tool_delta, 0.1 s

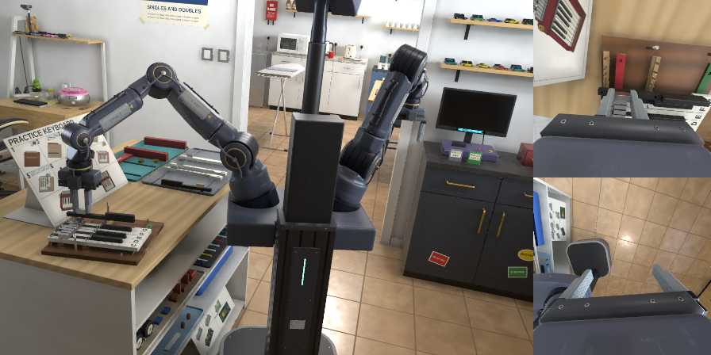R 560 436 1685, 0 100 0, 100 0 6, 110. L -510 611 1246, -1 100 0, 100 1 -9, 27. Base. Camera 1544, 3 35 93, 100 -8 0

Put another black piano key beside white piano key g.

R500500500500500500500 L500499506500499500473 B500500500
